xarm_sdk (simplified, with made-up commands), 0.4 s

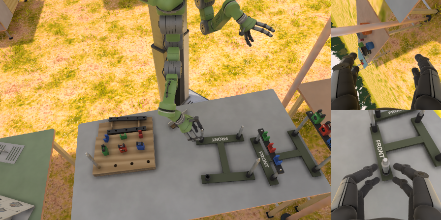R 437 -444 88, 53 30 -79, 50 -87 1, 34, tips 18 -25 147, 18 25 146, -18 23 146, -18 -23 146. L 406 194 282, 73 26 -63, -66 3 -75, 126, tips 18 74 147, 18 -74 147, -18 -74 147, -18 74 147. Base. Camera 747 -938 1139, -43 39 -81, 76 65 -9
right.set_servo_cartesian([436.8, -443.6, 88.2, 179.6, -37.8, 30.2])
right.set_gripper_position(228)
right.move_thumb(18.0, -25.0, 146.8)
right.move_index(18.4, 24.8, 146.4)
right.move_middle(-18.4, 23.4, 146.2)
right.move_ring(-18.4, -23.3, 146.5)
left.set_servo_cartesian([406.3, 194.4, 282.4, -130.0, 11.2, -79.9])
left.set_gripper_position(850)
left.move_thumb(18.4, 74.0, 146.6)
left.move_index(18.4, -74.1, 146.5)
left.move_middle(-18.4, -74.1, 146.5)
left.move_ring(-18.4, 74.1, 146.5)
base.move(0.0, 0.0, 0.0)

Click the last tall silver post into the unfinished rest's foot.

right.set_servo_cartesian([424.7, -450.1, 103.6, 179.7, -37.8, 29.9])
right.set_gripper_position(232)
right.move_thumb(18.0, -25.2, 146.8)
right.move_index(18.4, 25.3, 146.5)
right.move_middle(-18.4, 24.7, 146.5)
right.move_ring(-18.4, -24.7, 146.3)
base.move(0.0, -0.1, 0.0)
